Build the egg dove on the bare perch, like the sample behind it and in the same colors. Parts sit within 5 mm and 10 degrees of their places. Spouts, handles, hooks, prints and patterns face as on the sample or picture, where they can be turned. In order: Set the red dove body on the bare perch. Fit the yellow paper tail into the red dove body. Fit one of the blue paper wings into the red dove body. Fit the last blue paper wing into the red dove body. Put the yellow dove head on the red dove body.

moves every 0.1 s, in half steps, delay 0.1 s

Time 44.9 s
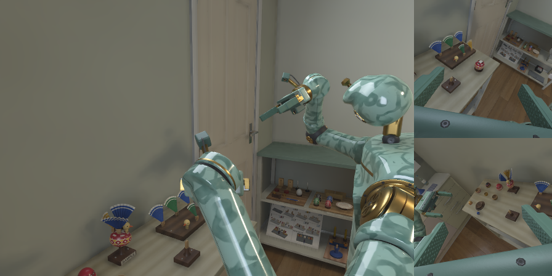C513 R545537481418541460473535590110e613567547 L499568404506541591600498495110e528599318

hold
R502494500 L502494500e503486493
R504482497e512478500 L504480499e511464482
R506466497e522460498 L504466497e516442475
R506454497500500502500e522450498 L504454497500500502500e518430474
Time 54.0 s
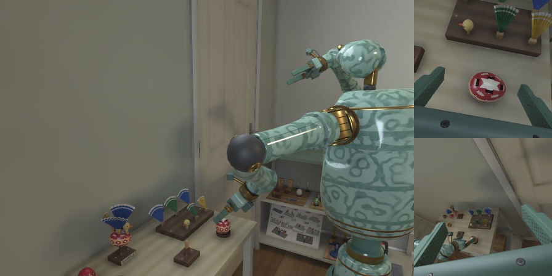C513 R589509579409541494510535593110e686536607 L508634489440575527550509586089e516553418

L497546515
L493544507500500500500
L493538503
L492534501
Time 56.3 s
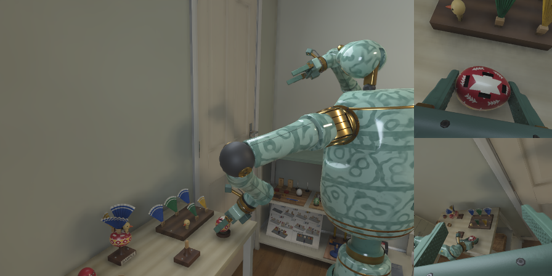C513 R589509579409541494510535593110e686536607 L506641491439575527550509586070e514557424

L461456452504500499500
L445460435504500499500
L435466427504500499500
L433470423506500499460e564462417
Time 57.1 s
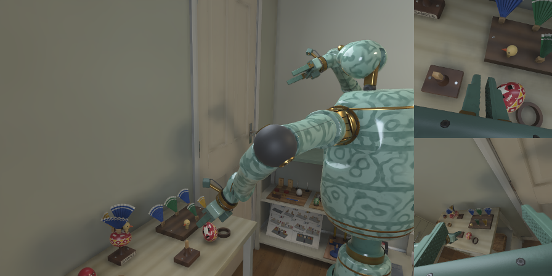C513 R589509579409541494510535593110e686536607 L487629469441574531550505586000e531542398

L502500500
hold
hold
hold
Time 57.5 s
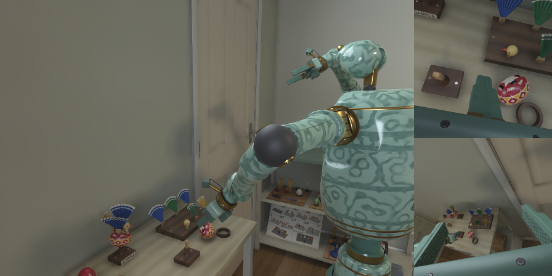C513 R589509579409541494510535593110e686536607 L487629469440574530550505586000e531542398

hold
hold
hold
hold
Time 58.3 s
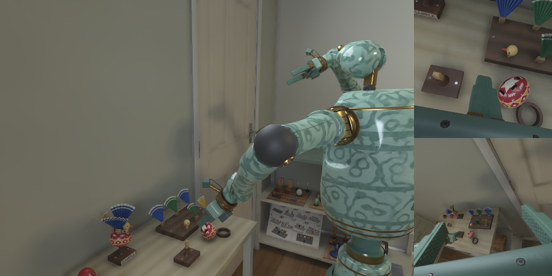C513 R589509579409541494510535593110e686536607 L487629469440574530550505586000e531542398

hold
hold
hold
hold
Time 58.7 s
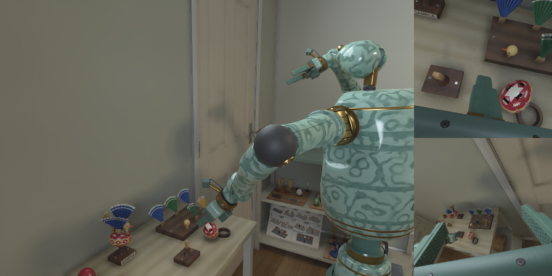C513 R589509579409541494510535593110e686536607 L487629469440574530550505586000e531542398

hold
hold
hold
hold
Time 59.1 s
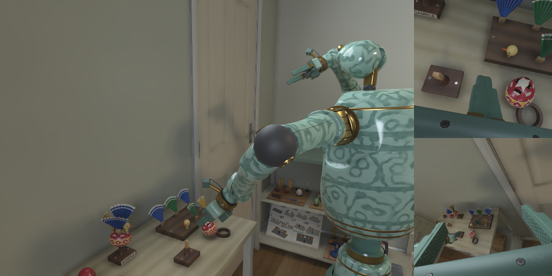C513 R589509579409541494510535593110e686536607 L487629469440574530550505586000e531542398

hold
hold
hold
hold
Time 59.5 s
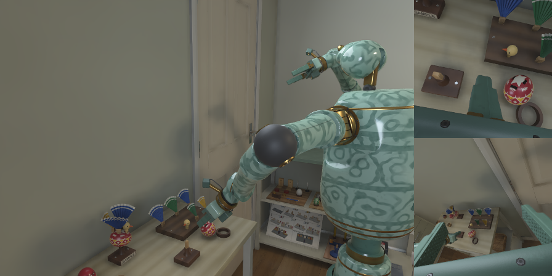C513 R589509579409541494510535593110e686536607 L487629469440574530550505586000e531542398

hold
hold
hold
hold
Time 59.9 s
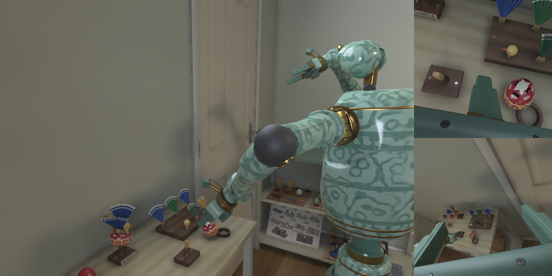C513 R589509579409541494510535593110e686536607 L487629469440574530550505586000e531542398

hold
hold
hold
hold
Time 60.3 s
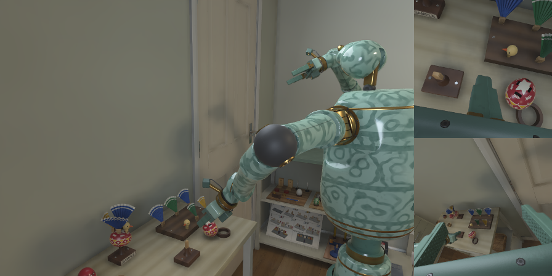C513 R589509579409541494510535593110e686536607 L487629469440574530550505586000e531542398

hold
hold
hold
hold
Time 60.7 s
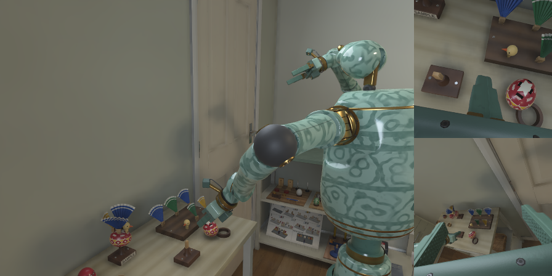C513 R589509579409541494510535593110e686536607 L487629469440574530550505586000e531542398

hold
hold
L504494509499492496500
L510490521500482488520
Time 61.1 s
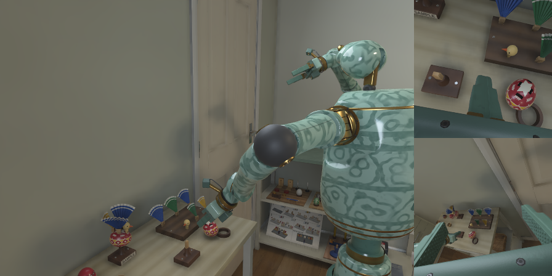C513 R589509579409541494510535593110e686536607 L487629470441575529548504588000e530543398

L519496535498462478500
L529504547493442471540
L535512557491430471540
L535518559487422476540
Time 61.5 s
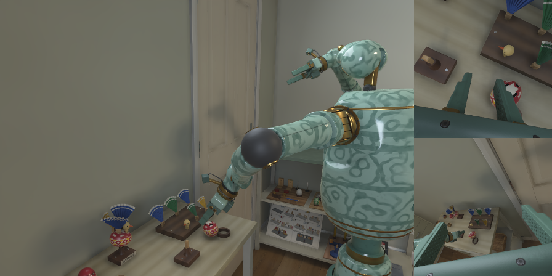C513 R589509579409541495510535593110e686536607 L492629478448585509518501598059e518548413

L535522555485422483529
L532522551484428489500e455526639
L521522537487448496500
L510520521492470499500
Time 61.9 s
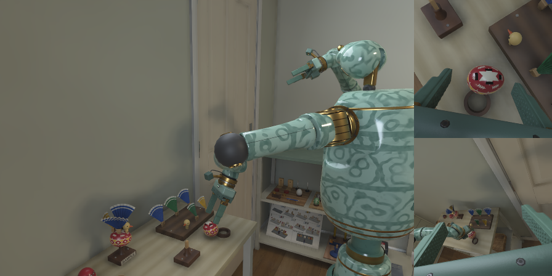C513 R589509579409541495510535593110e686536607 L499634490463589475464511593089e508555441

L503514506496488499500
L500506500
L500502498500500500500
hold
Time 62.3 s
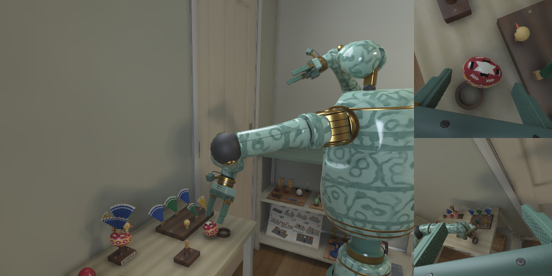C513 R589509579409541494510535593110e686536607 L499637491465588469456514589089e508556444

hold
hold
L500502498
L497508496502500500495
L495516493
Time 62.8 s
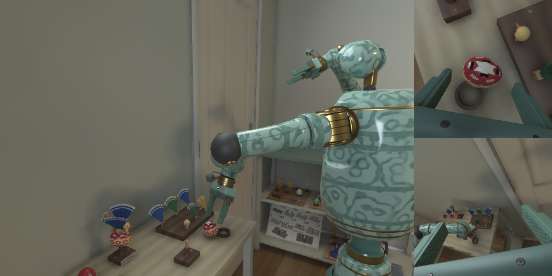C513 R589509579409541494510535593110e686536607 L499638491466589469456514589086e508556444

L492522491500500500494
L492524489
L492526489502500502500
L492526491
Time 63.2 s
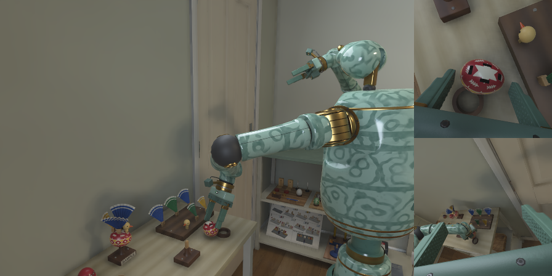C513 R589509579409541494510535593110e686536607 L497643489465589470456513589080e509558443

L492522491
L495516493
L495510497
L498506498
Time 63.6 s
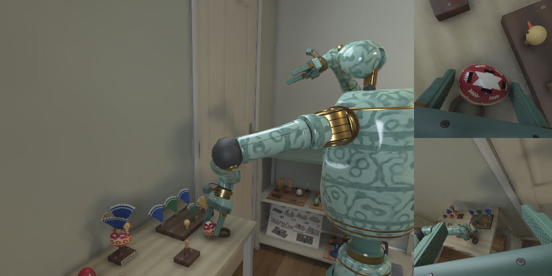C513 R589509579409541494510535593110e686536607 L495647487465589470456513589080e509560443

hold
hold
L502498500500500500460
L500498500500500500460
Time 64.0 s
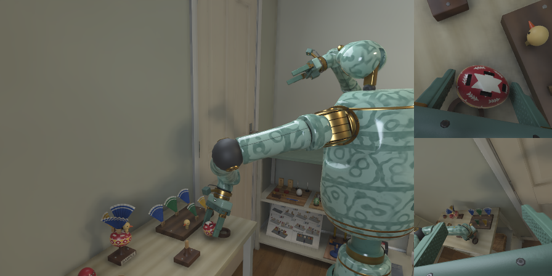C513 R589509579409541494510535593110e686536607 L495648487465589470456513589070e509560443

L500498500500500500460
L500498500500500500490
L502498500500500500490
L502500500500500500490
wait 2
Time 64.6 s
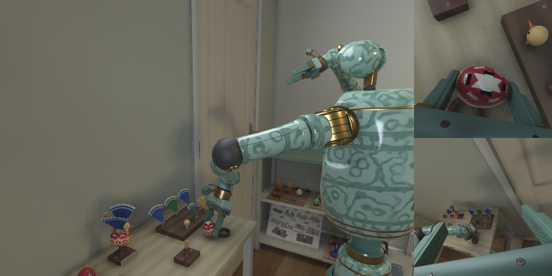C513 R589509579409541494510535593110e686536607 L495648487465589470456513589070e509560443

L500498500
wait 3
L502494498
L502486498
L500472500
L497462496502502500500
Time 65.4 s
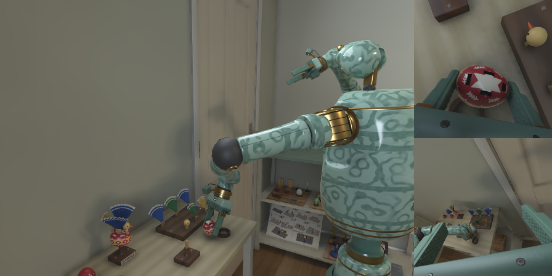C513 R589509579409541494510535593110e686536607 L495646487465589470456513589070e509559442

L488458480506518499500
L476456458512536500500
L465458441517552505500
L459462432520562510500
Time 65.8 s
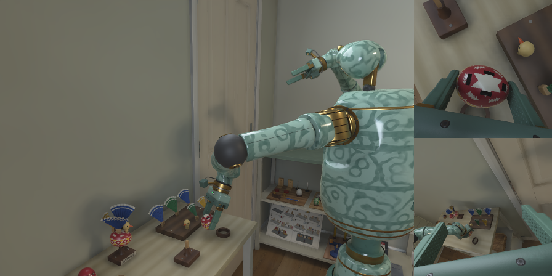C513 R589509579409541494510535593110e686536607 L490635479459590487480505598070e514552422

L457466431519566517500
L454466429518568521500
L454470427515566528500e590458404
L456476429514558532500
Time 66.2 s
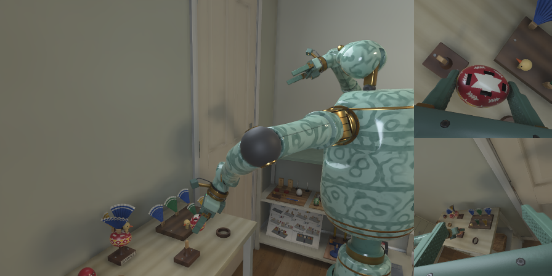C513 R589509579409541494510535593110e686536607 L480628464448582522530493595070e532541397

L467488443511542524500
L478500457505524513500
L488504478501510508500
L497504493
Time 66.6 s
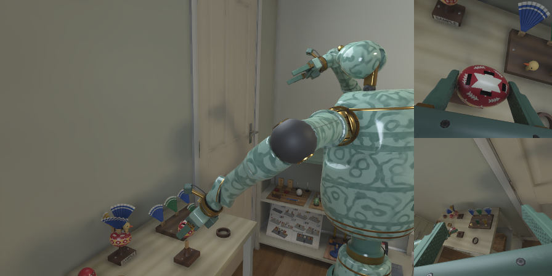C513 R589509579409541494510535593110e686536607 L475627454445574538550494586070e540539391

hold
hold
hold
L500506502
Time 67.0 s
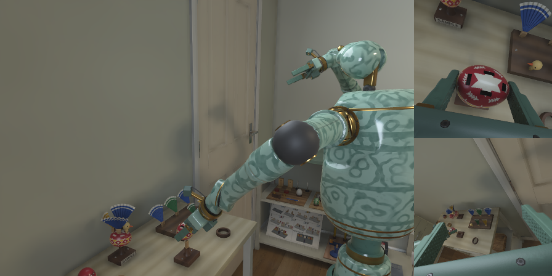C513 R589509579409541494510535593110e686536607 L475628454444574538551494586070e540539391

L502512502
L502514500
L500514498
L500514498
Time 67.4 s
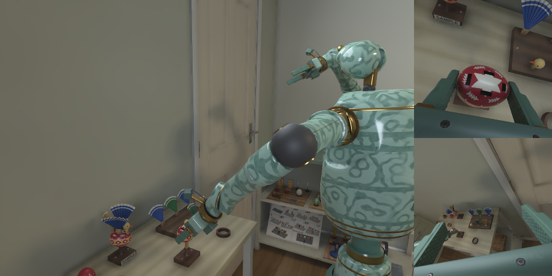C513 R589509579409541494510535593110e686536607 L475631454444574538551494586070e539541391

L500516500
L502518500
L500518500
hold
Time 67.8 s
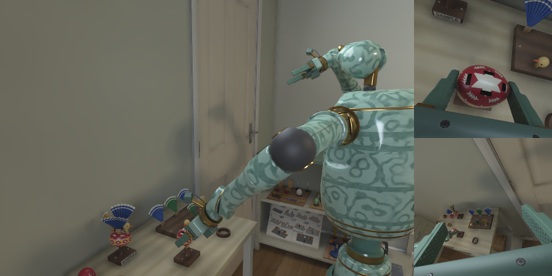C513 R590509579409541494510535593110e686536607 L475633454443573538551495586070e538544392

L500510500
hold
hold
L500510500
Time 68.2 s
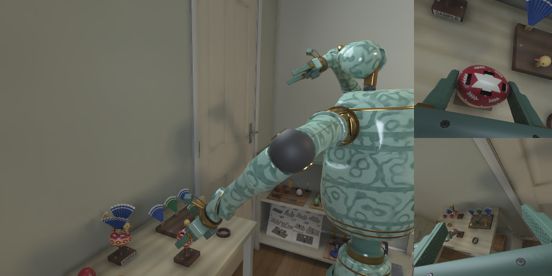C513 R589509579409541494510535593110e686536607 L475634454443573538550495586070e538544392

L500516500
L500518500
L500516500
L500512500
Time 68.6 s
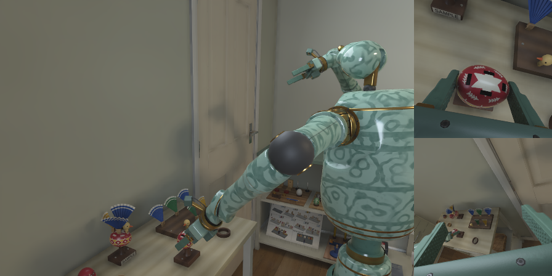C513 R589509579409541494510535593110e686536607 L475636454443573538551495586070e538545392

hold
hold
L500504500
L500500500500500500518
hold
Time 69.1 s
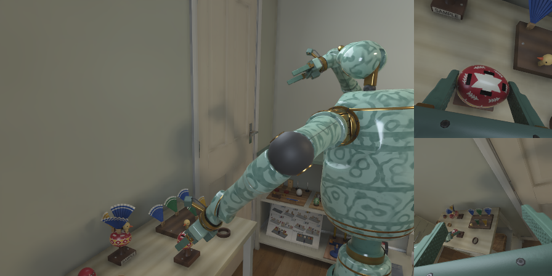C513 R589509579409541494510535593110e686536607 L475636454443573538550495586070e538545392

hold
hold
hold
hold
L504488497
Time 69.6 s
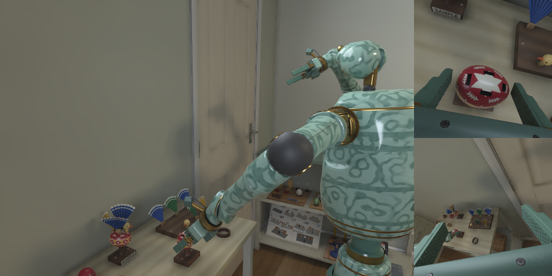C513 R589509579409541494510535593110e686536607 L475636454443573538551495586088e538545392

L507474495
L513456492e523470483
L515442495e527462483
L523436512500500498500e517456493
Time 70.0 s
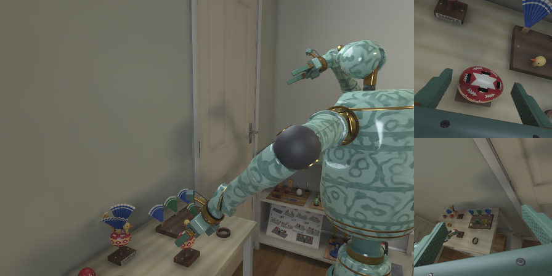C513 R589509579409541494510535593110e686536607 L477627453443573538550495586088e542539389

L529438535497500496497e503458504
L530458564495500495500e482482513
L530482584495502495487
L529498590493502495500
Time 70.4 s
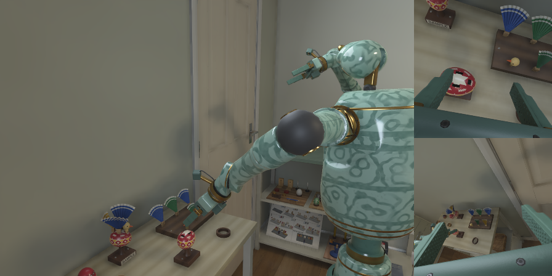C513 R589509579409541494510535593110e686536607 L484617466446576536551496586071e539535392

L527508593493500493485
L526514595495500493500
L523518593495500495486
L521522592495500495500
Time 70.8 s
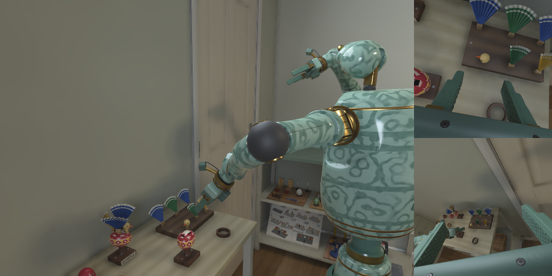C513 R589509579409541494510535593110e686536607 L490621489450581531550498586042e524543405

L519524592495500495491
L519526592493500495500
L519528590493500495500
L518532588495502495500e467536594
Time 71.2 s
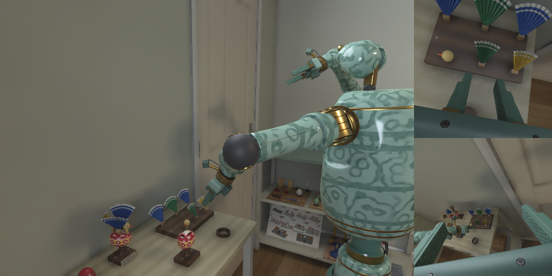C513 R589509579409541495510535593110e686536607 L494627507453584527550500586033e513554425

L515532583495502495500e474530592
L510528563497500496500
L506524542
L502516520500500500500
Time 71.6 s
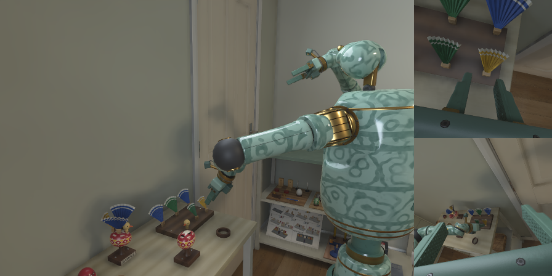C513 R589509579409541494510535593110e686536607 L496634522456586526551500586033e509560441

hold
L500502498
L500500498
hold
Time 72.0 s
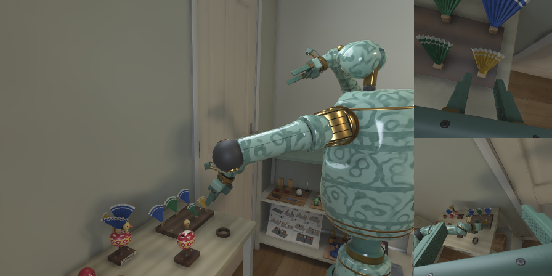C513 R589509579409541494510535593110e686536607 L496634522456586526551501586033e509561442

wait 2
L500504500500500498497
L498510500500500498492
L496518501
L494526501
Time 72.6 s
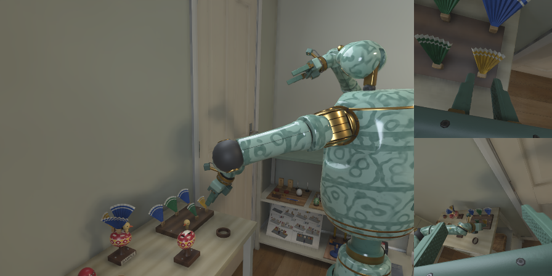C513 R589509579409541494510535593110e686536607 L495637522456586525551500586025e509561443

L494530503
L494528503
L496522503500498498500
L496512501
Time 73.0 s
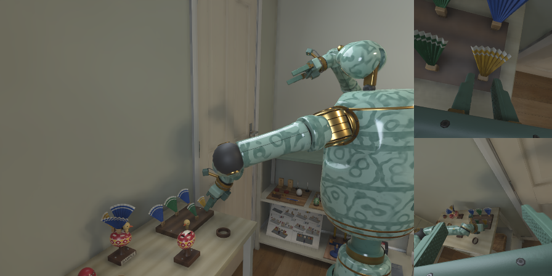C513 R589509579409541494510535593110e686536607 L494643523457587525550500587025e510564445

L498504500500500500500
hold
L502500500
L502500500500500500474
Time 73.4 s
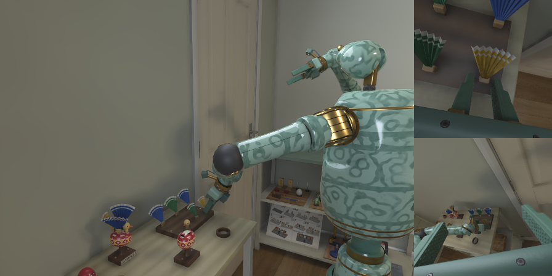C513 R589509579409541494510535593110e686536607 L494644523457587525550500587025e510564445

hold
hold
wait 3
L500492500
L500484500
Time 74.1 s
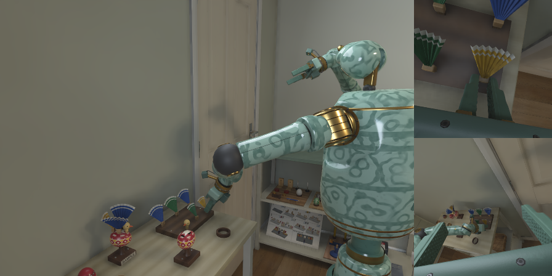C513 R589509579409541494510535593110e686536607 L494643523457587525550500587014e510564445

L500474500
L498464500
L498456500
L497452494500498500500
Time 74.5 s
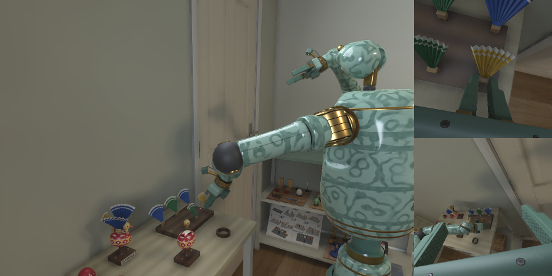C513 R589509579409541494510535593110e686536607 L493637523457587525550500587014e509561443

L492452467499484494500
L484454434498466490500
L479458410495448487500
L475464397495434485500
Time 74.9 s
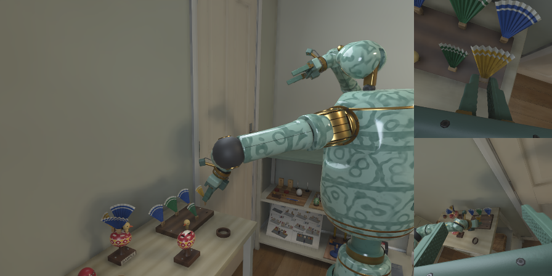C513 R589509579409541494510535593110e686536607 L491627514457589517534498594014e510555434

L474468393494428489500
L473468389493426493500
L473472389491428498500
L473476387490428502500
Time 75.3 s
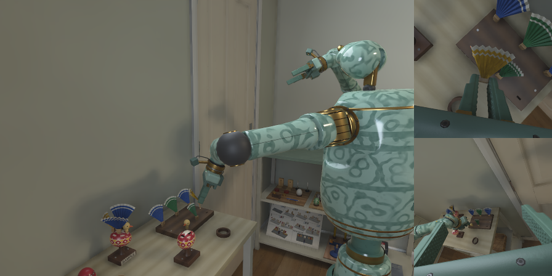C513 R589509579409541494510535593110e686536607 L485620490462592492481501598014e513550424

L473478385489426508500
L473480387488426512500
L471488387487430519500
L470496392488436521500
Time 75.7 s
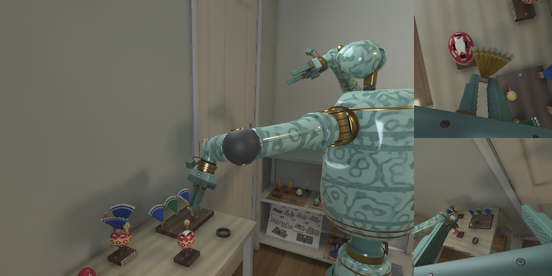C513 R589509579409541494510535593110e686536607 L479615466467588466433504574014e516547417

L476508415491454516500
L483518444494474509500
L491516473497488505500
L499508492
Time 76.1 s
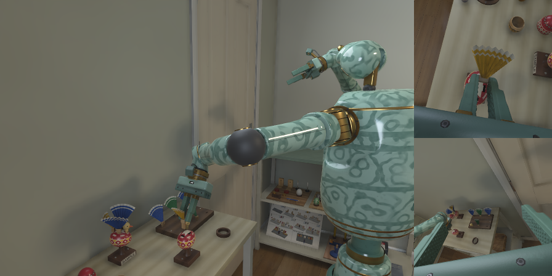C513 R589509579409541494510535593110e686536607 L475617450471582451414500551014e518547414

hold
hold
hold
L500502500
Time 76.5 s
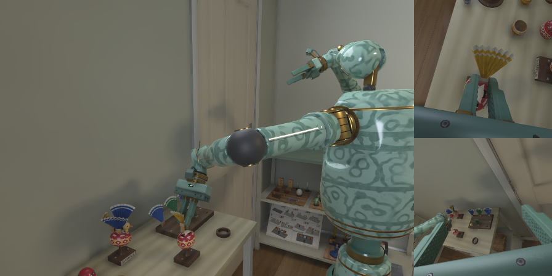C513 R589509579409541494510535593110e686536607 L475618449471582451414500550014e518547414

L500506500
L500510498
L502510498
L502510500
